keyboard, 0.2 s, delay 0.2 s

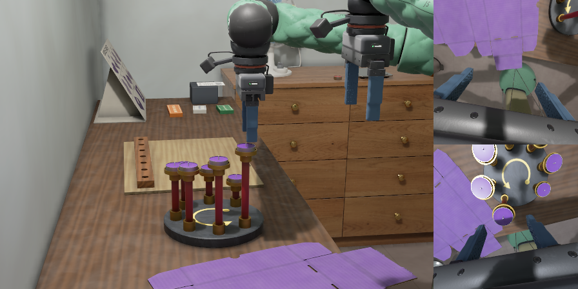R 66 316 1171, 0 100 0, -6 0 100, 70. L 246 224 1000, 0 100 0, -8 0 100, 110. Base. Camera 548, 0 28 96, 100 0 0

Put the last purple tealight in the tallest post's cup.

R> d32 r25 w15
